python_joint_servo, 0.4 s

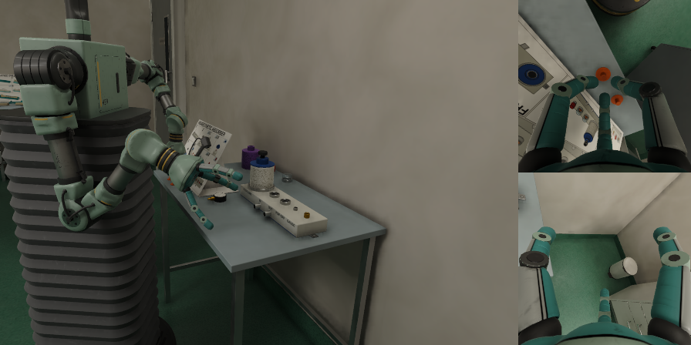R joints 4 -2 9 138 29 -95 113, 496 -275 239, 88 -12 -46, -11 -99 5, 142, tips 0 -82 147, 71 41 147, -71 41 147. L joints 72 95 -126 126 -137 58 -124, 165 454 59, -8 -4 -100, -86 -50 9, 22, tips 0 19 147, 16 -10 147, -17 -10 147. Torso joints 485. Base. Camera 591 -1076 547, -2 96 -29, 100 4 5
right.servo_j([0.069, -0.026, 0.156, 2.415, 0.502, -1.657, 1.971])
right.gripper.move(0.142)
right.move_thumb(0.000, -0.082, 0.147)
right.move_index(0.071, 0.041, 0.147)
right.move_middle(-0.071, 0.041, 0.147)
left.servo_j([1.256, 1.657, -2.200, 2.195, -2.386, 1.008, -2.166])
left.gripper.move(0.022)
left.move_thumb(0.000, 0.019, 0.147)
left.move_index(0.016, -0.010, 0.147)
left.move_middle(-0.017, -0.010, 0.147)
torso.move(0.485)
base.move(0.000, 0.000, 0.000)

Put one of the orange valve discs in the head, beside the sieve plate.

left.servo_j([1.234, 1.615, -2.234, 2.157, -2.402, 0.943, -2.108])
left.gripper.move(0.023)
left.move_thumb(0.000, 0.020, 0.147)
left.move_index(0.017, -0.010, 0.147)
left.move_middle(-0.016, -0.010, 0.147)
